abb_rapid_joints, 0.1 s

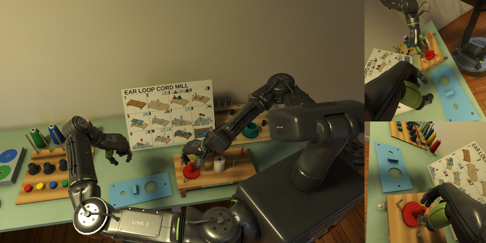R joints 96 11 -109 111 48 -63 87, 416 83 871, 1 1 -100, 88 48 1, 26, tips 15 26 124, 24 68 125, 6 67 125, -10 40 66, -21 39 60. L joints 83 55 -70 67 118 -100 -83, 489 339 977, -1 0 -100, 19 98 0, 15, tips 15 -26 124, 15 -68 126, 6 -44 74, -10 -40 66, -21 -39 59. Torso joints 378. Base. Camera -144 405 1770, 63 -32 -71, -48 -88 -3
T_ROB_R: MoveAbsJ [96.0,10.8,-109.4,111.3,48.4,-63.3,87.4], vmax, fine, tool0;
T_ROB_R: g_MoveTo 26.1;
T_ROB_R: Set_thumb [14.7,26.2,124.1];
T_ROB_R: Set_index [23.7,67.5,125.1];
T_ROB_R: Set_middle [5.9,67.0,124.8];
T_ROB_R: Set_ring [-9.9,40.3,66.0];
T_ROB_R: Set_little [-21.1,39.3,59.6];
T_ROB_L: MoveAbsJ [83.1,55.2,-70.2,67.2,118.4,-99.9,-83.3], vmax, fine, tool0;
T_ROB_L: g_MoveTo 15.3;
T_ROB_L: Set_thumb [14.6,-25.6,124.3];
T_ROB_L: Set_index [15.1,-67.8,125.6];
T_ROB_L: Set_middle [6.2,-43.8,74.0];
T_ROB_L: Set_ring [-10.0,-40.2,66.0];
T_ROB_L: Set_little [-21.1,-39.2,59.4];
Set_torso [377.8];
Set_base [0.0,0.0,0.0];

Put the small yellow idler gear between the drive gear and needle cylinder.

T_ROB_R: MoveAbsJ [98.3,12.3,-108.0,112.7,51.3,-63.8,86.2], vmax, fine, tool0;
T_ROB_R: g_MoveTo 25.9;
T_ROB_R: Set_thumb [14.8,25.7,124.2];
T_ROB_R: Set_index [23.6,68.1,125.1];
T_ROB_R: Set_middle [5.9,66.9,124.8];
T_ROB_R: Set_ring [-9.9,40.1,65.9];
T_ROB_R: Set_little [-21.5,39.4,59.1];
T_ROB_L: MoveAbsJ [83.0,55.2,-70.2,67.2,118.4,-99.8,-83.3], vmax, fine, tool0;
T_ROB_L: g_MoveTo 15.2;
T_ROB_L: Set_thumb [14.7,-25.7,124.3];
T_ROB_L: Set_index [14.8,-68.3,125.6];
T_ROB_L: Set_middle [6.1,-43.8,73.3];
T_ROB_L: Set_ring [-10.0,-40.2,66.1];
T_ROB_L: Set_little [-21.6,-39.2,59.5];
Set_base [0.2,0.1,0.0];
